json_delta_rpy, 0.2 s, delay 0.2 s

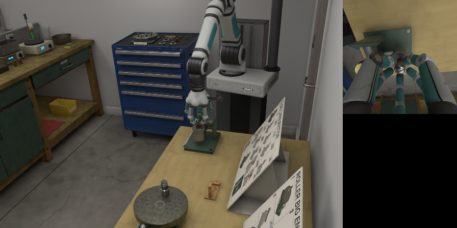R 544 42 143, 0 0 -100, 67 -74 0, 31, tips 0 -24 146, 22 -7 147, 14 19 147, -13 19 147, -22 -7 147. Base. Camera 1642 635 831, -74 -49 -46, -53 85 -7

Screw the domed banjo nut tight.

{"arm": {"position": {"x": -0.4, "y": 0.7, "z": 0.1}, "rotation": {"roll": 0.3, "pitch": -0.3, "yaw": 22.5}}}
